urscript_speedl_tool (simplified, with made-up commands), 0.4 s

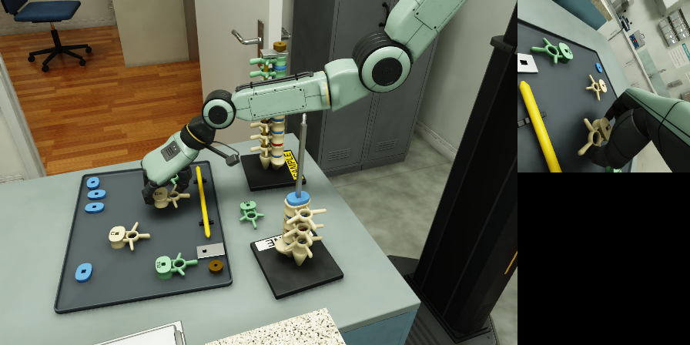R -223 643 762, -22 94 27, -82 -3 -57, 33, tips 20 20 149, 19 91 150, 8 53 82, -13 48 73. Base. Camera 686, 0 60 80, 100 0 0

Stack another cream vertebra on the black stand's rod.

speedl(in_tool([-0.010, 0.000, -0.029, 0.00, 0.00, 0.00]), a=5)
rq_move(214)
set_thumb([0.000, 0.000, 0.000])
set_index([0.000, 0.000, 0.000])
set_middle([0.000, 0.001, -0.010])
set_ring([0.000, 0.004, -0.011])
set_base([0.000, 0.000, 0.000])
